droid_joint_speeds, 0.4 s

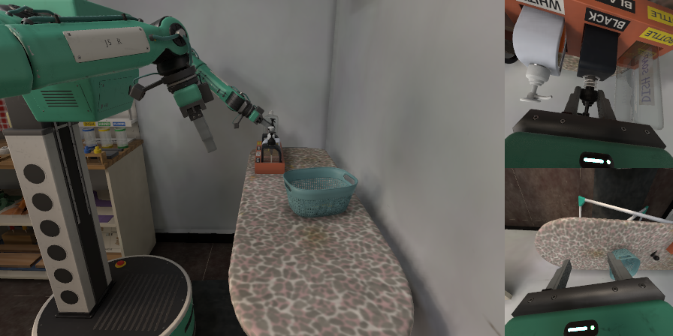R joints 65 73 -64 136 72 -83 47, 462 -298 1004, 33 8 -94, -25 97 0, 71. L joints 78 76 -112 107 8 -34 91, 617 478 858, 80 6 -60, -7 100 1, 31. Torso joints 648. Base. Camera 579 -910 1170, -4 94 -35, 100 4 -1

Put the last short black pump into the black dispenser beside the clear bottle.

[0.00, 0.00, 0.00, 0.00, 0.00, 0.00, 0.00, 0.36, -0.02, 0.02, 0.01, 0.02, -0.02, -0.01, 0.01, 0.80, 0.000, 0.000, 0.000, 0.000]
